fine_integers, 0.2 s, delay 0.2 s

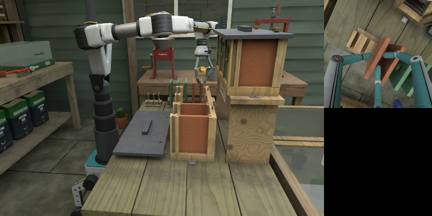R 620 -14 153, -1 -17 -99, -100 3 0, 32, tips 0 -22 200, 19 11 199, -19 11 199. Base. Camera 525 -1364 500, -10 93 -36, 100 9 -2
62029,-1373,15343,21029,-21584,1786,3191,0,-2245,19959,1923,1110,19915,-1941,1121,19934,0,0,0

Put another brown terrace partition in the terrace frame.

62078,-1416,14116,21032,-21586,1807,920,0,-998,19725,729,423,19629,-696,382,19647,3,2,1
